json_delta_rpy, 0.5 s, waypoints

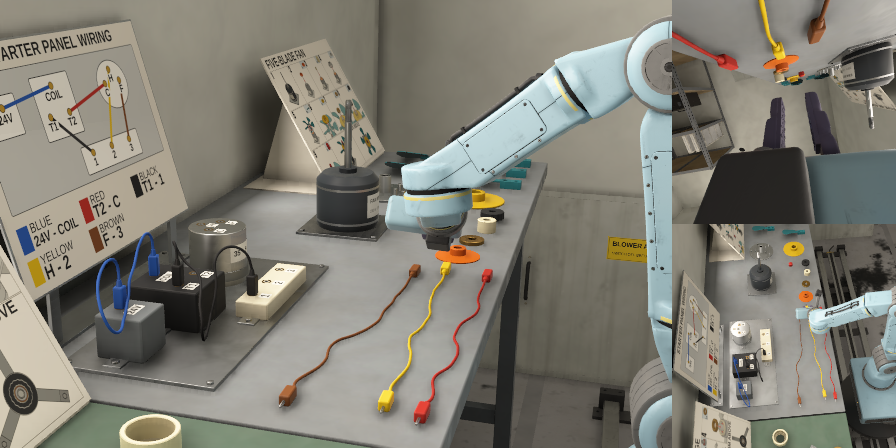R 389 -230 76, 8 -81 -58, 100 5 6, 22. Base. Camera 160 1040 481, 28 -91 -29, -95 -30 0

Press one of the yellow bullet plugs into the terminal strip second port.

{"arm": {"position": {"x": -8.6, "y": -6.1, "z": -26.2}, "rotation": {"roll": -0.6, "pitch": 3.5, "yaw": -0.5}}, "base": {"forward": 0.0, "left": -0.2, "turn_left": 0.0}}
